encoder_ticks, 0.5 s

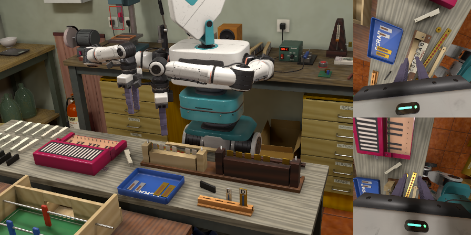R joints 108 65 -81 130 -68 103 -20, 315 -248 182, 0 0 -100, -100 1 0, 37. L joints 101 4 -83 80 -81 99 16, 437 -45 166, 1 0 -100, -88 -47 -1, 24. Torso joints 309. Base. Camera 1779 690 906, -81 -41 -41, -42 91 -8
3276,2783,1123,3530,1279,3224,1816,37,3194,2091,1101,2963,1127,3171,2228,24,309,0,0,2048

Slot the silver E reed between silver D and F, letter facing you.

3277,2783,1123,3530,1279,3224,1816,37,3202,2256,1076,2967,1130,3177,2576,24,309,0,0,2048
